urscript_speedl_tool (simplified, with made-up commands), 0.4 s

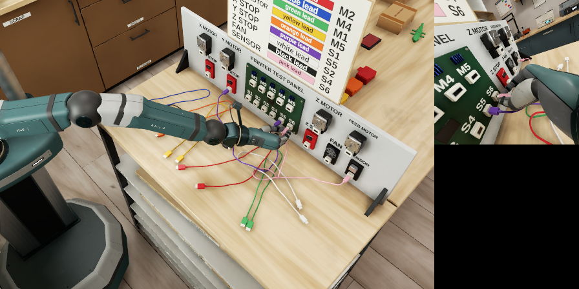R 203 932 789, 67 36 65, 69 1 -72, 0, tips 13 37 124, 16 58 125, 7 45 63. Base. Camera 1009, -1 78 62, 100 1 0

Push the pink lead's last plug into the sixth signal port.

speedl(in_tool([-0.002, 0.002, -0.004, -0.02, -0.01, -0.01]), a=5)
rq_move(255)
set_thumb([-0.002, -0.019, 0.008])
set_index([-0.003, 0.020, 0.007])
set_middle([0.000, 0.000, 0.000])
set_base([0.000, 0.000, 0.000])
